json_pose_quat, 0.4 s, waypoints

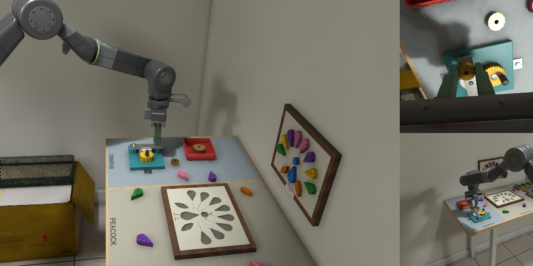R 633 362 65, 0 0 -100, 14 -99 0, 25. Camera 771 -696 680, 0 88 -48, 99 5 10
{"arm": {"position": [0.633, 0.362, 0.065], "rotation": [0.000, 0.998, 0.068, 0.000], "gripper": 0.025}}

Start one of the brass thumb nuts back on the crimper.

{"arm": {"position": [0.633, 0.362, 0.057], "gripper": 0.013}}
